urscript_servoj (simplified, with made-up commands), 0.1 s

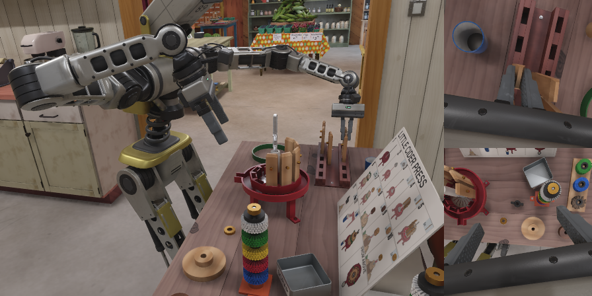R joints 144 72 -122 113 -72 78 10, 426 -296 1126, 37 20 -91, 48 -87 0, 110. L joints 86 47 -103 55 -58 68 -77, 566 329 884, 10 -41 -91, -97 -25 0, 11. Torso joints 409. Base. Camera 802 -896 1394, -49 77 -41, 86 51 -6
right: servoj([2.5159, 1.2622, -2.1216, 1.9788, -1.2644, 1.3657, 0.1763])
right: rq_move(0)
left: servoj([1.5052, 0.8235, -1.8059, 0.9547, -1.0060, 1.1871, -1.3382])
left: rq_move(230)
set_torso([0.409])
set_base([0.000, 0.000, 0.0000])

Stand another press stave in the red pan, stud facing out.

left: servoj([1.5362, 0.8354, -1.8036, 0.9790, -1.0149, 1.2082, -1.3136])
left: rq_move(237)
set_base([0.000, 0.000, 0.0002])
